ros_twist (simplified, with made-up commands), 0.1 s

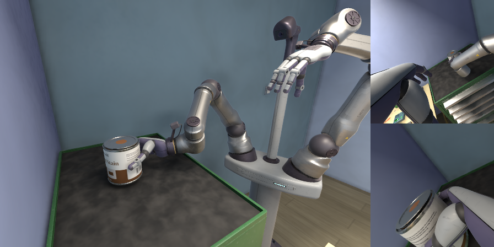R 723 -317 76, 97 -12 -22, -12 -99 0, 102, tips 15 -11 135, 28 108 138, 6 106 139, -17 107 134. L 384 66 289, 12 -18 -98, -92 34 -18, 106, tips 17 20 132, 29 -123 132, 6 -124 133, -18 -124 129. Camera 993 139 343, -76 -58 -29, -61 80 1

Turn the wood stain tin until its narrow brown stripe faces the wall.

right_twist: {linear: {x: -0.103, y: 0.159, z: 0.000}, angular: {x: 0.01, y: 0.02, z: 0.65}}
right_gripper: {position: 0.087}
right_thumb: {thumb_x: 0.000, thumb_y: 0.000, thumb_z: 0.000}
right_index: {index_x: 0.000, index_y: 0.000, index_z: 0.000}
right_middle: {middle_x: 0.000, middle_y: 0.000, middle_z: 0.000}
right_ring: {ring_x: 0.000, ring_y: 0.000, ring_z: 0.000}
left_twist: {linear: {x: 0.000, y: 0.000, z: 0.000}, angular: {x: 0.00, y: 0.00, z: 0.00}}
left_gripper: {position: 0.106}
left_thumb: {thumb_x: 0.000, thumb_y: 0.000, thumb_z: 0.000}
left_index: {index_x: 0.000, index_y: 0.000, index_z: 0.000}
left_middle: {middle_x: 0.000, middle_y: 0.000, middle_z: 0.000}
left_ring: {ring_x: 0.000, ring_y: 0.000, ring_z: 0.000}
